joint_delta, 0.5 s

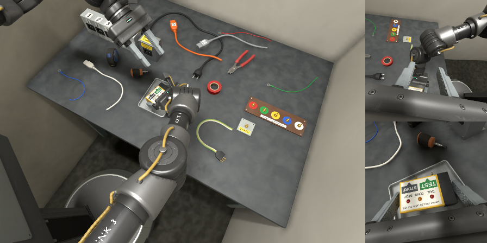R joints 72 -13 -107 32 -36 37 -133, 579 169 27, -15 71 -69, 98 21 0, 110. L joints 76 42 -54 103 -70 10 -106, 566 130 306, 17 -74 -64, -98 -22 -1, 48. Torso joints 737. Base. Camera 391 -232 753, 25 31 -92, 79 -61 1

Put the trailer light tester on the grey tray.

R520537532571480466506500 B500500500
